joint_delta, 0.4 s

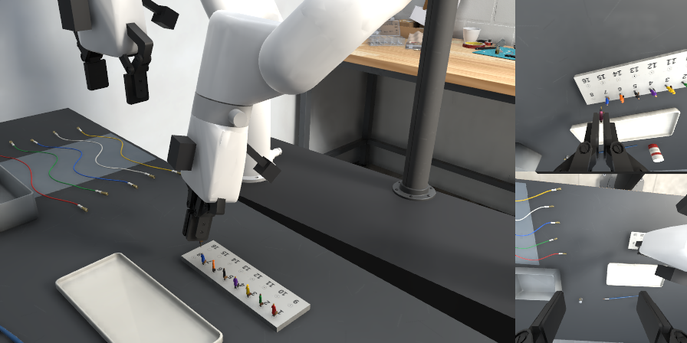R joints 93 -33 -59 116 -28 83 -138, 452 -207 247, 0 0 -100, 0 100 0, 89. L joints 59 14 -10 120 -10 33 -142, 431 -76 74, 25 -8 -97, 32 95 0, 5. Camera 798 375 426, -66 -61 -43, -68 74 0

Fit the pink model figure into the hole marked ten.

L458373482644480476453497
